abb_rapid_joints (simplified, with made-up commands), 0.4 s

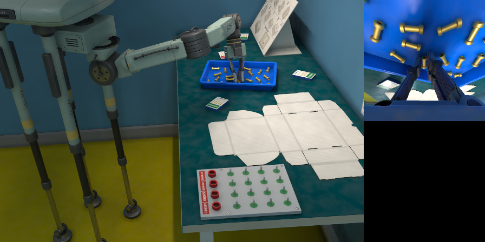R joints -10 106 -99 85 -85 99 -36, 631 392 29, 21 -26 -94, 78 62 0, 13. Torso joints 534. Base. Camera 1121 -1182 839, -38 76 -53, 91 41 -7
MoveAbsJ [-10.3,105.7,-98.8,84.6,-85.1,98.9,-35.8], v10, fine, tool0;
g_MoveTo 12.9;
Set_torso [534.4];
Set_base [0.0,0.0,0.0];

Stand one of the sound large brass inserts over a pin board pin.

MoveAbsJ [-1.9,109.6,-93.8,89.3,-82.6,98.5,-33.5], v200, fine, tool0;
g_MoveTo 8.4;
